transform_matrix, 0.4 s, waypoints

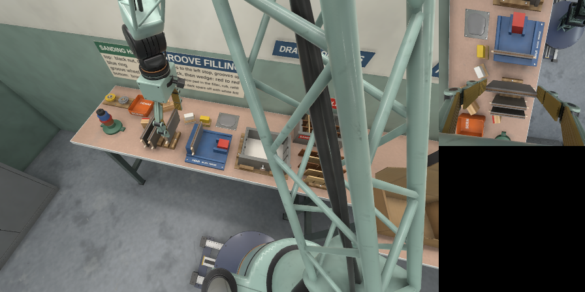R 485 539 169, 1 2 -100, -100 0 -1, 139. Camera 46 226 761, 51 12 -85, 23 -97 0
matrix: 0.000 -1.000 0.009 0.485 -1.000 0.001 0.017 0.539 -0.017 -0.008 -1.000 0.169; gripper: 0.139

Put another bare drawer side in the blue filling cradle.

matrix: -0.001 -1.000 0.003 0.492 -1.000 0.001 -0.001 0.443 0.001 -0.003 -1.000 0.199; gripper: 0.128
